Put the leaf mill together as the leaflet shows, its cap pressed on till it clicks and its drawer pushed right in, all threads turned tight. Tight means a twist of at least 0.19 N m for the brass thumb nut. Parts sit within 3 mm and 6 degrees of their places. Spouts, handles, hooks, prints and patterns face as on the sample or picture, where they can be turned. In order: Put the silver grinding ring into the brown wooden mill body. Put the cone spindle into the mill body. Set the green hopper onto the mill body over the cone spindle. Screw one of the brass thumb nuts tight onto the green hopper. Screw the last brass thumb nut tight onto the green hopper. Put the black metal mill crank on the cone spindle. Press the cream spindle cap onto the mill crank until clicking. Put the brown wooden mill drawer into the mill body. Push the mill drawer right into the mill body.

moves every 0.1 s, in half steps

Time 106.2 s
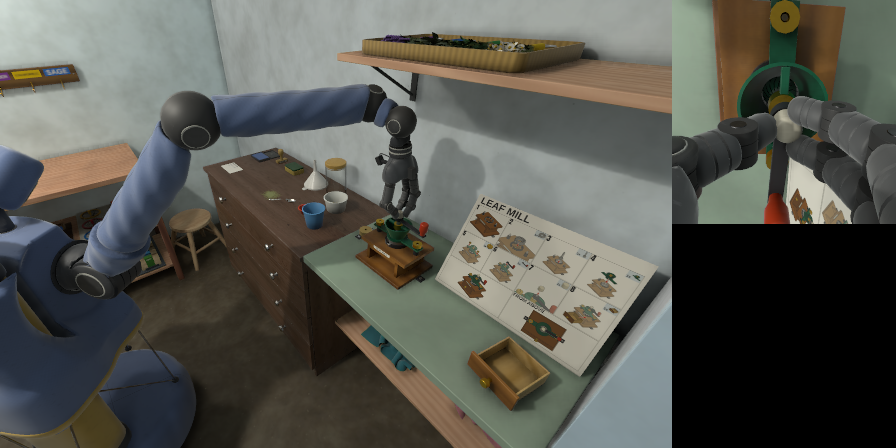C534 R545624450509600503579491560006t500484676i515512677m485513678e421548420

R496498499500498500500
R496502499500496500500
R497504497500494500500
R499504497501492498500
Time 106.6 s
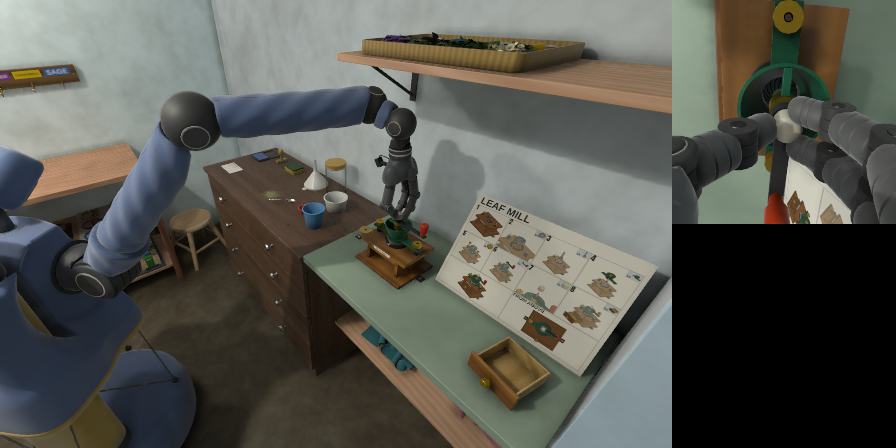C534 R545625450509600503577491563006t500484676i515512677m485513678e421548420

R498500499
R496498499t500523489i500482492m500481491
Rt500508497i500494498m500493498
Rt500499500i500501500m500501500
Rt500498500i500502500m500502500
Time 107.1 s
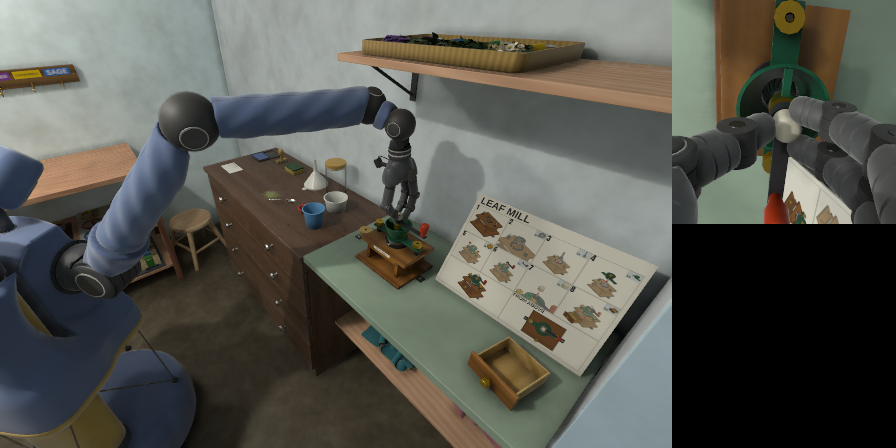C534 R545625450509599504576490564009t500483676i515513678m485514679e421548418

Rt500497500i500503500m500503500
Rt500497500i500504500m500504500
Rt500487500i500515500m500515499
Rt500489500i500518500m500518499
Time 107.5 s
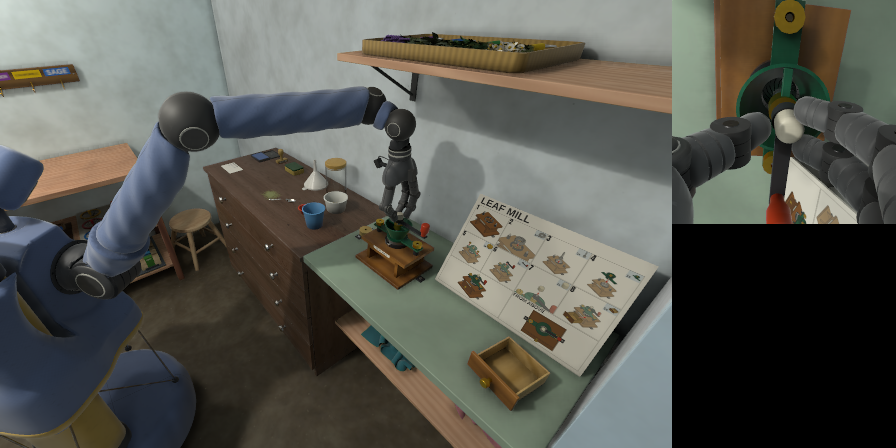C534 R545626450509599504576490564015t500479676i515516678m485517678e421548418

hold
Ri500505500m500504500
Ri500499500m500498500
hold
